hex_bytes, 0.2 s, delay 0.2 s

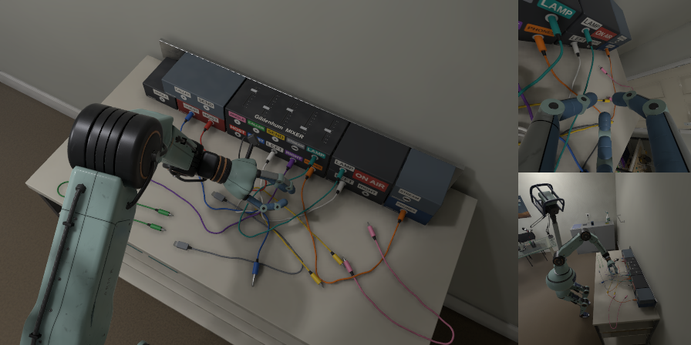R 74 915 496, 90 43 -11, 11 -45 -89, 24, tips 0 -20 147, 17 10 146, -17 10 146. Base. Camera 1046, 1 86 52, 100 -2 0

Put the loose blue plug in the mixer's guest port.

78B89C7CD6BB6FB8DFD43800800800800800800800800800800800800
